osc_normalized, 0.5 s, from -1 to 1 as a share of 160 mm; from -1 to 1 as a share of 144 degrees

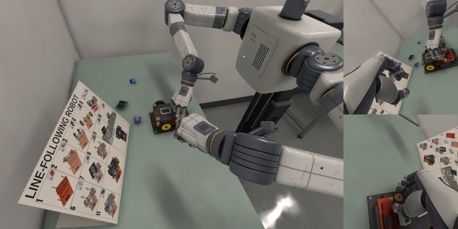R 437 47 84, 0 -2 -100, 63 78 -1, 25, tips 15 27 124, 24 67 125, 6 67 125, -10 40 66, -21 39 59. L 514 291 257, 13 -32 -94, -36 87 -34, 26, tips 15 -26 125, 24 -67 125, 7 -67 126, -10 -40 66, -21 -39 60. Base. Camera 646 549 657, -20 -65 -73, -97 25 4

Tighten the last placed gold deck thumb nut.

[0.001, -0.002, -0.001, 0.001, 0.000, 0.208, 0.49, 0.000, 0.000, 0.000, 0.000, 0.000, 0.000, 0.000, 0.000, 0.000, 0.000, 0.000, 0.000, 0.000, 0.000, 0.000, 0.000, 0.000, 0.000, 0.000, 0.000, 0.000, 0.47, 0.000, 0.000, 0.000, 0.000, 0.000, 0.000, 0.000, 0.000, 0.000, 0.000, 0.000, 0.000, 0.000, 0.000, 0.000, 0.000, 0.000, 0.000]
